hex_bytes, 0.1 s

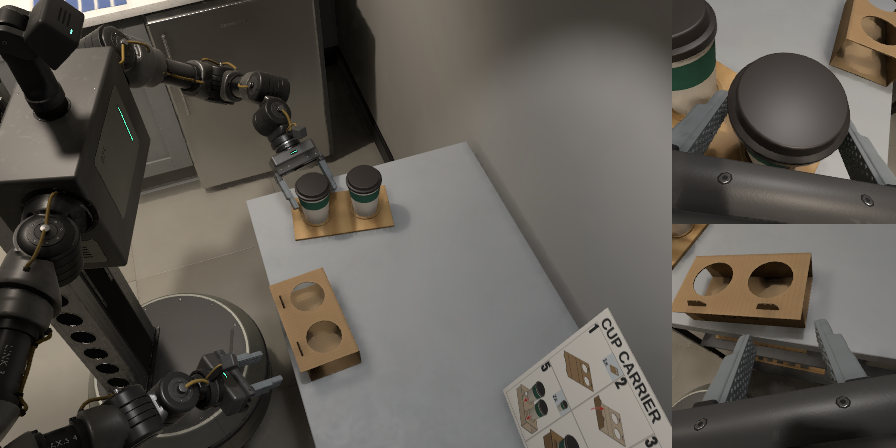R -211 1152 549, 64 58 51, 62 0 -78, 55. L -133 1195 1011, 44 53 -72, -85 0 -52, 94. Camera 2081, -5 79 61, 100 7 0

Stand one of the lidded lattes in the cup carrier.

8008008008008008008048008008008008008002ED
